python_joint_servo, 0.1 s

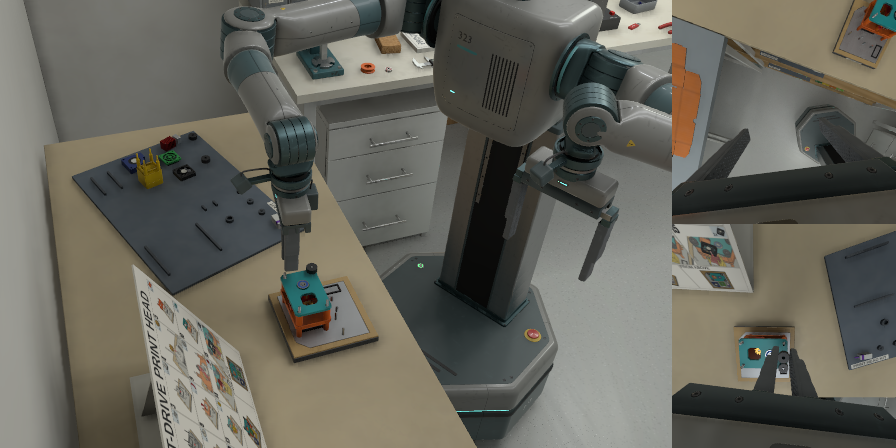R joints 95 14 -94 79 -85 89 -80, 671 -24 129, 0 -1 -100, -58 -82 1, 19. L joints 109 66 -87 125 108 -102 61, 454 348 251, 0 0 -100, 0 -100 0, 128. Torso joints 645. Base. Camera 1342 647 1043, -58 -49 -66, -67 74 4
right.servo_j([1.663, 0.246, -1.640, 1.375, -1.481, 1.551, -1.403])
right.gripper.move(0.019)
left.servo_j([1.907, 1.147, -1.516, 2.174, 1.893, -1.787, 1.067])
left.gripper.move(0.128)
torso.move(0.645)
base.move(0.000, 0.000, 0.000)

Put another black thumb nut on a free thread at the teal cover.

right.servo_j([1.645, 0.108, -1.623, 1.142, -1.502, 1.555, -2.011])
right.gripper.move(0.000)
left.servo_j([1.907, 1.147, -1.516, 2.174, 1.893, -1.786, 1.067])
